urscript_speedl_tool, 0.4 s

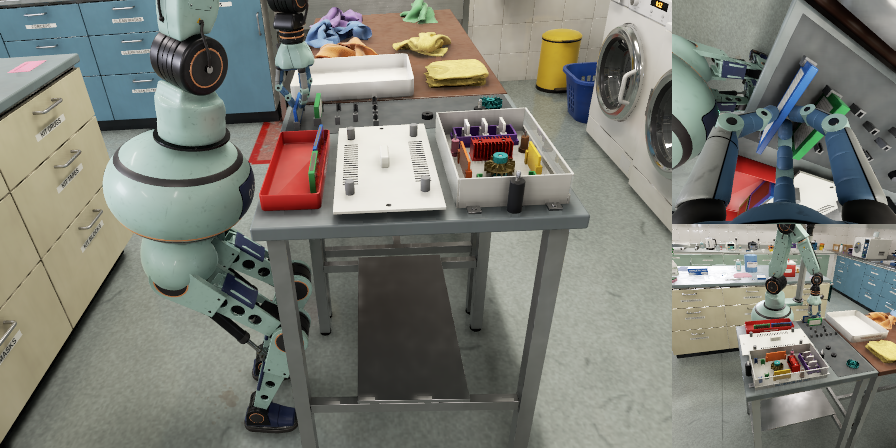R -128 468 1318, -1 100 0, 100 1 -6, 10, tips 0 -15 147, 12 7 146, -7 6 148. Base. Camera 513, -4 54 84, 100 7 0

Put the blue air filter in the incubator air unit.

speedl(in_tool([0.000, 0.000, -0.031, 0.00, 0.00, 0.00]), a=5)
rq_move(244)
set_thumb([0.000, 0.047, -0.026])
set_index([-0.056, -0.033, -0.038])
set_middle([0.049, -0.031, -0.042])
set_base([0.000, 0.000, 0.000])
